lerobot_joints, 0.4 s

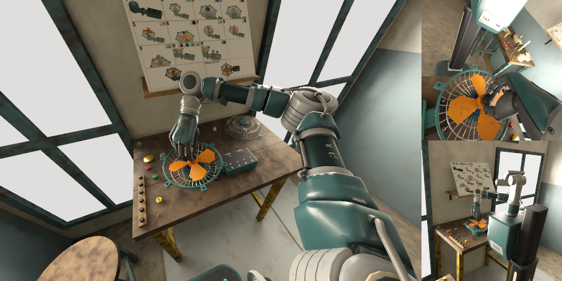R joints 97 40 -92 90 135 -94 -88, 411 -82 144, 0 1 -100, -78 62 1, 23, tips 15 27 125, 24 65 126, 6 65 126, -10 40 66, -21 39 60. Torso joints 562. Base. Head -21 43. Camera 71 -32 498, 71 -26 -66, -36 -93 -2
{"j1.pos": 96.9, "j2.pos": 39.9, "j3.pos": -91.8, "j4.pos": 90.2, "j5.pos": 134.6, "j6.pos": -93.8, "j7.pos": -88.3, "grip.pos": 24, "thumb_x.pos": 15.3, "thumb_y.pos": 26.6, "thumb_z.pos": 124.9, "index_x.pos": 24.4, "index_y.pos": 65.2, "index_z.pos": 126.1, "middle_x.pos": 6.1, "middle_y.pos": 64.5, "middle_z.pos": 125.7, "ring_x.pos": -9.7, "ring_y.pos": 40.4, "ring_z.pos": 65.9, "little_x.pos": -21.1, "little_y.pos": 38.7, "little_z.pos": 59.7, "t1.pos": 561.6, "forward.pos": 0.0, "left.pos": 0.0, "turn_left.pos": 0.0, "pan.pos": -20.8, "tilt.pos": 43.5}

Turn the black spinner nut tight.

{"j1.pos": 99.3, "j2.pos": 49.6, "j3.pos": -93.9, "j4.pos": 101.2, "j5.pos": 130.2, "j6.pos": -74.3, "j7.pos": -60.9, "grip.pos": 7, "thumb_x.pos": 15.9, "thumb_y.pos": 38.9, "thumb_z.pos": 121.7, "index_x.pos": 22.6, "index_y.pos": 58.2, "index_z.pos": 123.6, "middle_x.pos": 6.2, "middle_y.pos": 60.3, "middle_z.pos": 123.7, "ring_x.pos": -9.7, "ring_y.pos": 40.4, "ring_z.pos": 62.9, "little_x.pos": -21.1, "little_y.pos": 39.6, "little_z.pos": 57.7, "t1.pos": 562.2, "forward.pos": 0.0, "left.pos": 0.0, "turn_left.pos": 0.0, "pan.pos": -20.8, "tilt.pos": 43.5}
